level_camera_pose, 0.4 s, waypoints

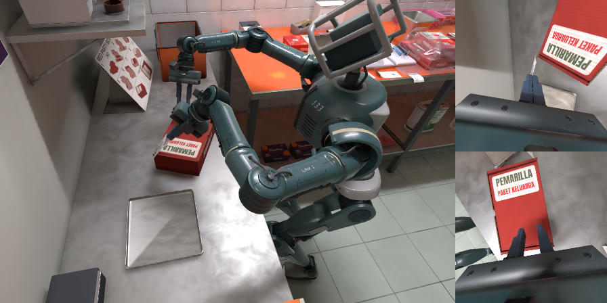R -151 623 880, -9 89 -46, -98 0 18, 25. L -161 591 652, -68 73 6, 72 69 -7, 0. Base. Camera 1588, 2 71 70, 100 -3 0
R462656470491589454402500518025 L460648413432573506572569493000 B500500500

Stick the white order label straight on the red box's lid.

L471651451431571514570570486000
